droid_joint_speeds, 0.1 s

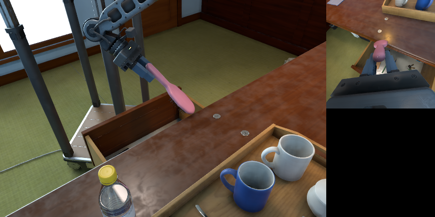R joints 63 107 116 108 99 107 -158, 327 -511 138, 76 -11 -64, -15 -99 -1, 28. Torso joints 266. Camera 498 -1215 580, -15 76 -63, 99 15 -5

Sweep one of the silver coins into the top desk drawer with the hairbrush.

[-0.15, 0.13, -0.07, -0.05, -0.05, 0.01, 0.17, 1.00, 0.000]
